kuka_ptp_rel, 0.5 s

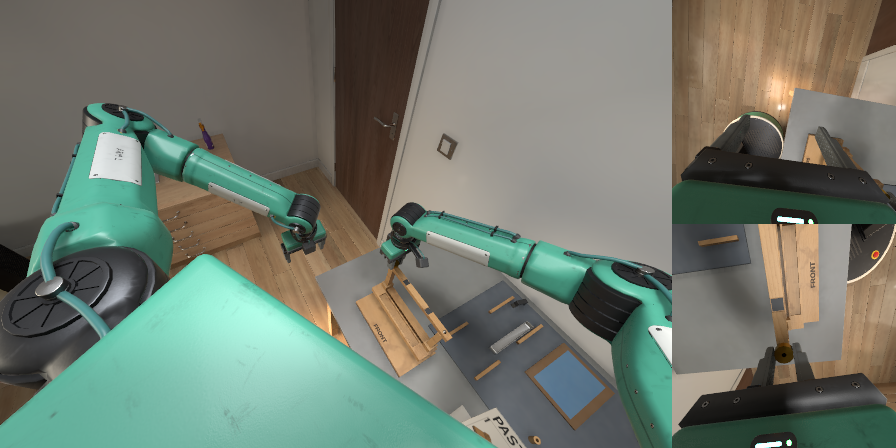R joints 74 1 -105 74 78 -72 14, 559 97 261, 1 -2 -100, -89 46 -2, 26. L joints 87 65 -122 127 -122 70 130, 417 342 311, 8 15 -98, 86 -51 -1, 97. Torso joints 907. Base. Head 32 50. Camera 121 44 934, 54 34 -77, 53 -85 0

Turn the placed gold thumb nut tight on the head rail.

R: PTP_REL {A1 -2.96, A2 0.72, A3 4.36, A4 -0.09, A5 -3.51, A6 -3.01, A7 55.19}
R: GRIP(22.6)
